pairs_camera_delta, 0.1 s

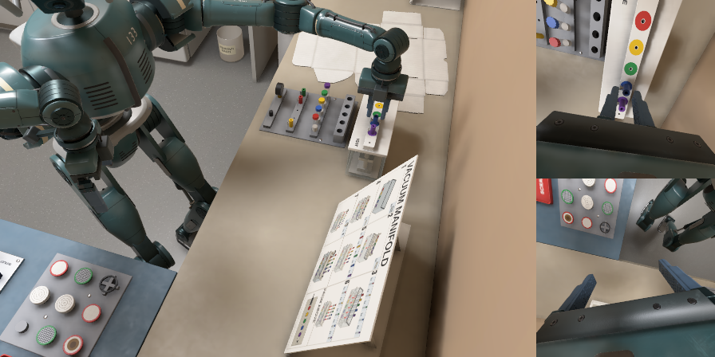R -327 8 876, 3 62 79, -15 -78 61, 110. L 283 -172 1151, 4 61 79, 95 23 -22, 25. Base. Camera 992, -4 -61 -79

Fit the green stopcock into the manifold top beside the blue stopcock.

R: position x=+0 y=+0 z=+0 | L: position x=-15 y=-21 z=+7 | base forward=+0 left=+0 turn_left=+0.0
